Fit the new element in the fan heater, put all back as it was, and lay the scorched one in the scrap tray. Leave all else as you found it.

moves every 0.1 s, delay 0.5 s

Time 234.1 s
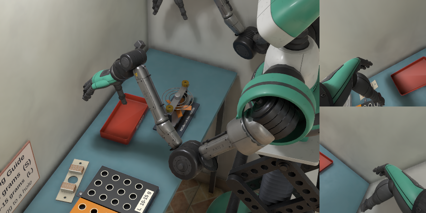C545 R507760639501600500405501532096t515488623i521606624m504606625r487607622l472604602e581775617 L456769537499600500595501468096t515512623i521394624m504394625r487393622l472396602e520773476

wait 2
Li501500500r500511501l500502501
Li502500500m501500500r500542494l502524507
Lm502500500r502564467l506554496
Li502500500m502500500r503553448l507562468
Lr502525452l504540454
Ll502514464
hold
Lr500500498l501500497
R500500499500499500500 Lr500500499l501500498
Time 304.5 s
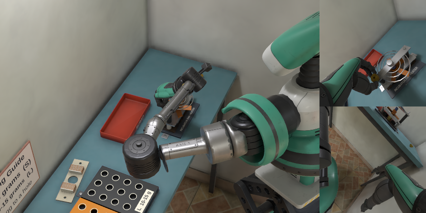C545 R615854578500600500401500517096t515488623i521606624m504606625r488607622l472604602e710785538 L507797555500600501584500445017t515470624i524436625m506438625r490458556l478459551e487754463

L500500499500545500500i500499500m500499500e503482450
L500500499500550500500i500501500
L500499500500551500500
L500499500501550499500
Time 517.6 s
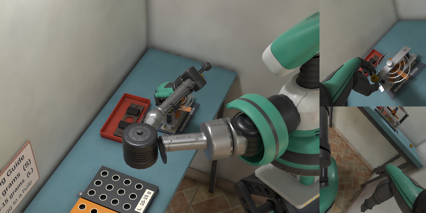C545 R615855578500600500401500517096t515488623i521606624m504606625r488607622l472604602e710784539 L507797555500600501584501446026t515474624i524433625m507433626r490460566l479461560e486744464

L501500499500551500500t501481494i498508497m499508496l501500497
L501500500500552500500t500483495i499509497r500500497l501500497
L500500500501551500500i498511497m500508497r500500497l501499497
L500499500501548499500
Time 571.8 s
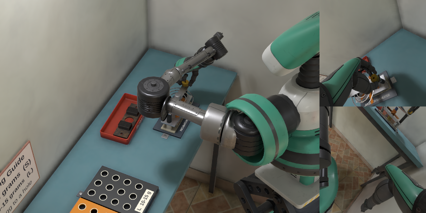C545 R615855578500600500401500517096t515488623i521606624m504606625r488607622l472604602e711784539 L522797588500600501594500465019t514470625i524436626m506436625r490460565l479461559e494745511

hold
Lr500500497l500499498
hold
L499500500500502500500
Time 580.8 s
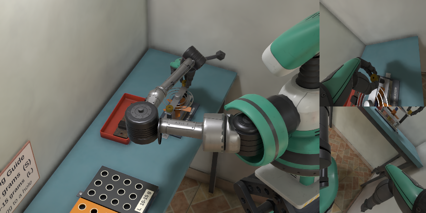C545 R615854578500600500401500517096t515488623i521606624m504606625r488607622l472604602e711784539 L522798588499600499520500402017t516469624i525437626m506435624r491460559l479460554e486750489

L499499501500553499500r500499499
L500499501500555499500
L500500501500556499500t499486495e520500548
L501499501500549499500t499493498i499504499m500503499
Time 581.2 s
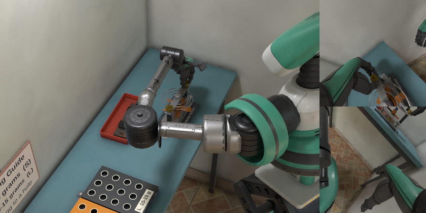C545 R615854578500600500401500517096t515488623i521606624m504606625r488607622l472604602e711784539 L522798587498600500451499413017t516469624i524438625m506435624r490459558l478459552e486750487

L501499500500537499500t501500500i500499500m500499500r500501500
L501499500500516500500t500501500
L501499500500492500500t500501500i500498500m500498500
L500499500500470500500t499501500i500498500m500497500e486500474
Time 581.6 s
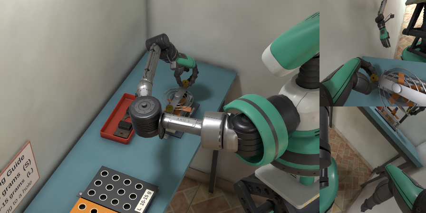C545 R615854578500600500401500517096t515488623i521606624m504606625r488607622l472604602e711784539 L521798588499600500404499472017t516469624i524438625m506435624r490458556l478459551e490754502

L500500500500455500500i500498500m500499500
L500500499501448500500m500501500
L500500499501445500500e482495452
L500499500501447500500
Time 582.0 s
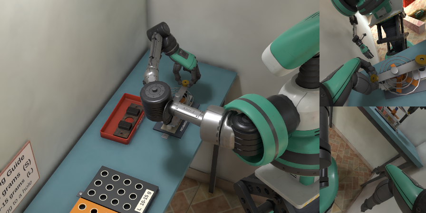C545 R615855578500600500401500517096t515488623i521606624m504606625r488607622l472604602e711784539 L521798588500600500403500523020t516471624i524437626m506434624r490459556l478459551e497753515

L501499500501451499500r500500501l500500501
L501499500501454499500m500501500
L500499500501455500500
L501499500501454500500e500504496
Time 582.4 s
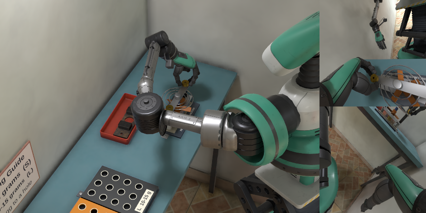C545 R615855578500600500401500517096t515488623i521606624m504606625r488607622l472604602e711784539 L521798588499600500406499465024t515473624i524434626m506433624r490459556l478459551e490753500

L501500500500451500500e502514507
L500500500500447500500
L500500501500445500500
L500499501500445500500t500498500i499501500r500501507l501502506
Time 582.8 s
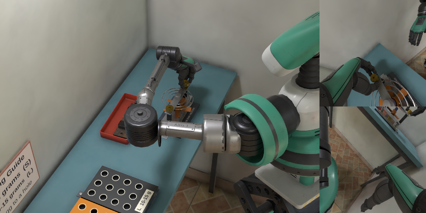C545 R615854578500600500401500517096t515488623i521606624m504606625r488607622l472604602e711784539 L522798588499600500455500411023t515472624i524434626m506434625r490459557l478459552e486749487

L500499500500454501500t500495500m501504501r500501509l501502508
L500500500499466501500e512501531
L500500499499489501500t500500499m500504500
L500500499499513501500t501495498i500503499m500502498
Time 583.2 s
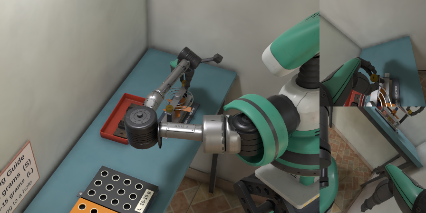C545 R615855578500600500401500517096t515488623i521606624m504606625r488607622l472604602e711784539 L522798588500600500526500403023t515472624i524434626m506434625r490459557l478459552e487752489

L500501500499533500500t502488496i500506498m499504497r500500497l500500498
L500501500499547499500t502486497i499507498m500505498
L500500499499553500500t501485496i499507498m500505498l501500497e490495463
L500500499500553500500t501484496i499508498m500506498r500500497l501499497
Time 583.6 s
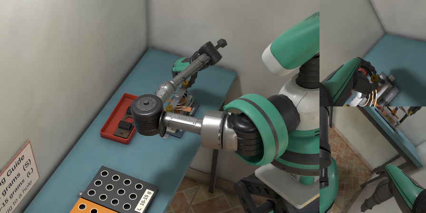C545 R615855578500600500401500517096t515488623i521606624m504606625r488607622l472604602e711784539 L522798588500600501581501441021t514471625i523434626m507436626r490460565l479461559e491754503

L500500500500550499500t501484495i499509497m500508497r500500497e496493481
L500500500500547499500l500500498
L500500500500546499500i498509498r500500497l500500498
L500500500500547499500l500500498
